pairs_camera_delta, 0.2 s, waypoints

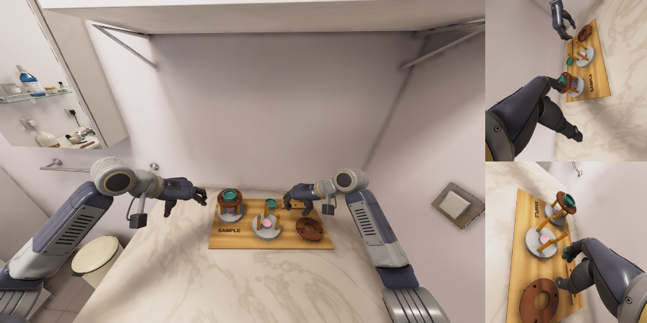R 207 185 621, 5 78 62, -83 -32 46, 41, tips 15 19 124, 23 75 125, 7 75 125, -10 40 66, -21 39 59. L -184 149 524, -10 67 74, -90 26 -36, 96, tips 15 12 123, 23 -106 124, 6 -106 125, -10 -40 66, -21 -39 60. Base. Camera 609, 0 -85 -53

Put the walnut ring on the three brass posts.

R: position x=+24 y=+29 z=+26 rotation rx=-3.6 ry=-1.6 rz=+1.9 grip=+1 thumb thumb_x=+0 thumb_y=+0 thumb_z=+0 index index_x=+0 index_y=+0 index_z=+0 middle middle_x=+0 middle_y=+0 middle_z=-1 ring ring_x=+0 ring_y=+0 ring_z=+0 little little_x=+0 little_y=+0 little_z=+0 | L: position x=+0 y=+0 z=+0 thumb thumb_x=+0 thumb_y=+0 thumb_z=+0 index index_x=+0 index_y=+0 index_z=+0 middle middle_x=+0 middle_y=+0 middle_z=+0 ring ring_x=+0 ring_y=+0 ring_z=+1 little little_x=+1 little_y=+1 little_z=+1 | base forward=+0 left=+0 turn_left=+0.0
